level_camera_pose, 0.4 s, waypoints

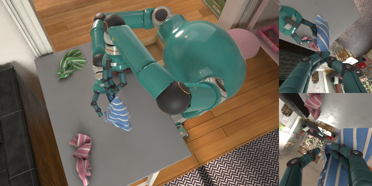R -133 864 393, 13 30 -95, 82 50 27, 26, tips 0 -22 145, 12 21 146, -12 21 146. L -80 700 411, -4 87 -50, 87 -22 -44, 0, tips 0 3 143, 12 4 143, -12 -6 148. Base. Camera 1740, 2 87 50, 100 -2 0
R467716348513530405582550527026t500500500i500500500m500500500 L480675353496587450587478456000t500500500i500500500m500500500 B500500500

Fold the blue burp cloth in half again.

R467716349512530405582550527026m500500499 Lt500479487i500510494m500523488
